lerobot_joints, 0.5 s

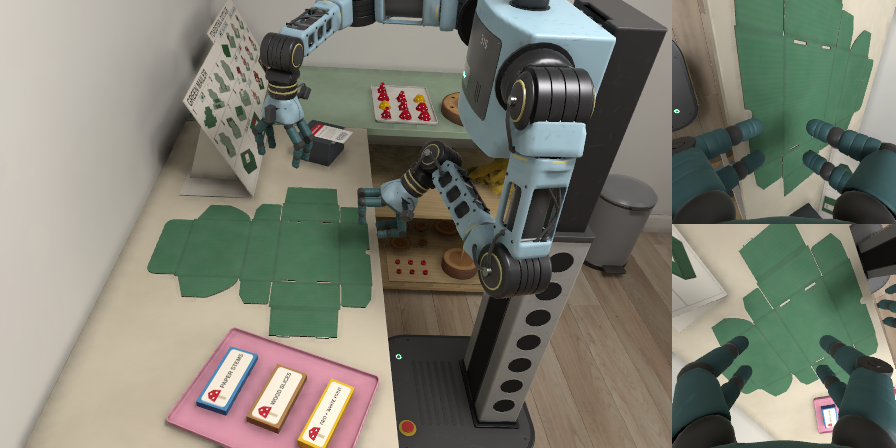R joints 86 28 -94 92 86 -84 -83, 481 -77 973, 0 0 -100, -84 54 0, 73, tips 19 -44 131, 19 45 131, -19 45 131, -19 -45 131. L joints -1 18 -74 119 -32 -90 -109, 291 1 838, 61 0 -79, 79 0 61, 38, tips 19 27 113, 19 -27 114, -19 -27 114, -19 27 114. Torso joints 761. Base. Camera 403 960 1558, -3 -80 -60, -100 1 5
{"right_j1.pos": 85.6, "right_j2.pos": 27.6, "right_j3.pos": -94.0, "right_j4.pos": 92.0, "right_j5.pos": 85.9, "right_j6.pos": -84.1, "right_j7.pos": -82.8, "right_grip.pos": 66, "right_thumb_x.pos": 18.6, "right_thumb_y.pos": -44.5, "right_thumb_z.pos": 130.8, "right_index_x.pos": 18.6, "right_index_y.pos": 45.0, "right_index_z.pos": 130.9, "right_middle_x.pos": -18.6, "right_middle_y.pos": 45.0, "right_middle_z.pos": 130.9, "right_ring_x.pos": -18.6, "right_ring_y.pos": -45.0, "right_ring_z.pos": 130.9, "left_j1.pos": -0.9, "left_j2.pos": 17.8, "left_j3.pos": -73.5, "left_j4.pos": 118.8, "left_j5.pos": -32.4, "left_j6.pos": -90.0, "left_j7.pos": -108.8, "left_grip.pos": 34, "left_thumb_x.pos": 18.6, "left_thumb_y.pos": 27.5, "left_thumb_z.pos": 112.9, "left_index_x.pos": 18.6, "left_index_y.pos": -27.0, "left_index_z.pos": 113.8, "left_middle_x.pos": -18.6, "left_middle_y.pos": -27.0, "left_middle_z.pos": 113.8, "left_ring_x.pos": -18.6, "left_ring_y.pos": 27.0, "left_ring_z.pos": 113.8, "t1.pos": 760.6, "forward.pos": 0.0, "left.pos": 0.0, "turn_left.pos": 0.0}

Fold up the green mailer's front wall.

{"right_j1.pos": 80.2, "right_j2.pos": 22.3, "right_j3.pos": -97.3, "right_j4.pos": 87.7, "right_j5.pos": 81.2, "right_j6.pos": -78.2, "right_j7.pos": -105.5, "right_grip.pos": 66, "right_thumb_x.pos": 18.6, "right_thumb_y.pos": -44.7, "right_thumb_z.pos": 130.8, "right_index_x.pos": 18.6, "right_index_y.pos": 45.5, "right_index_z.pos": 131.1, "right_middle_x.pos": -18.6, "right_middle_y.pos": 45.5, "right_middle_z.pos": 131.1, "right_ring_x.pos": -18.6, "right_ring_y.pos": -45.5, "right_ring_z.pos": 131.1, "left_j1.pos": -1.3, "left_j2.pos": 18.1, "left_j3.pos": -74.0, "left_j4.pos": 115.4, "left_j5.pos": -32.9, "left_j6.pos": -86.9, "left_j7.pos": -106.4, "left_grip.pos": 37, "left_thumb_x.pos": 18.6, "left_thumb_y.pos": 28.5, "left_thumb_z.pos": 112.9, "left_index_x.pos": 18.6, "left_index_y.pos": -28.6, "left_index_z.pos": 113.0, "left_middle_x.pos": -18.6, "left_middle_y.pos": -28.6, "left_middle_z.pos": 113.0, "left_ring_x.pos": -18.6, "left_ring_y.pos": 28.5, "left_ring_z.pos": 113.0, "t1.pos": 760.6, "forward.pos": -0.1, "left.pos": 0.0, "turn_left.pos": 0.0}
